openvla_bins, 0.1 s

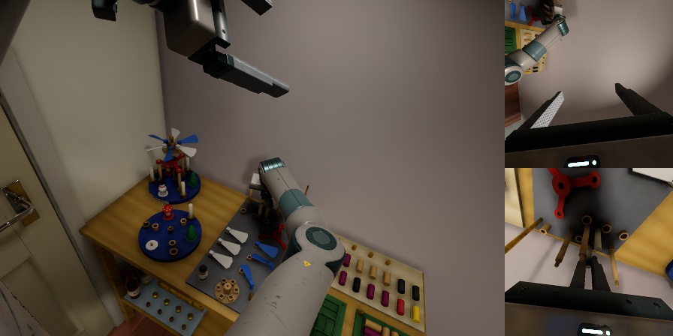R 54 111 1037, -2 40 92, -98 -21 7, 13. L 25 -179 392, 63 4 78, -16 -97 18, 128. Base. Camera 1610, 12 -77 -63

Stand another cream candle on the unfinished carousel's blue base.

128 124 123 128 129 129 0 128 128 128 128 128 128 255 128 128 128
